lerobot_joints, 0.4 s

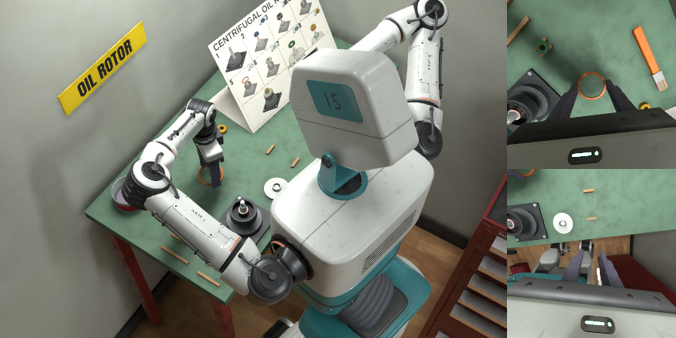R joints 126 50 -98 140 -61 86 -90, 260 -170 1006, 0 0 -100, -5 -100 0, 39. L joints 110 13 -118 87 112 -69 138, 478 43 891, 1 0 -100, 95 -31 0, 70. Torso joints 329. Base. Camera -324 577 2276, 43 -37 -82, -69 -72 -4
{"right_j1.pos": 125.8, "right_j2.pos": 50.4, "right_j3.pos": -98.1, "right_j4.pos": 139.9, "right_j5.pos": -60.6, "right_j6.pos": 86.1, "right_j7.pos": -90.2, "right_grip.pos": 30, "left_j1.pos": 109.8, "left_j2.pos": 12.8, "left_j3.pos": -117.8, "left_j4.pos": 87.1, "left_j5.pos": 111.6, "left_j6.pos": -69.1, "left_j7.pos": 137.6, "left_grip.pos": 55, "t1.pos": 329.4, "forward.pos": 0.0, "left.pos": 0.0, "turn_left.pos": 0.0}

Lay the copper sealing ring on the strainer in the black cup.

{"right_j1.pos": 125.8, "right_j2.pos": 50.5, "right_j3.pos": -98.1, "right_j4.pos": 139.9, "right_j5.pos": -60.7, "right_j6.pos": 86.1, "right_j7.pos": -90.2, "right_grip.pos": 30, "left_j1.pos": 120.6, "left_j2.pos": 19.0, "left_j3.pos": -114.2, "left_j4.pos": 101.8, "left_j5.pos": 116.5, "left_j6.pos": -72.9, "left_j7.pos": 144.4, "left_grip.pos": 47, "t1.pos": 329.6, "forward.pos": 0.0, "left.pos": 0.0, "turn_left.pos": 0.0}
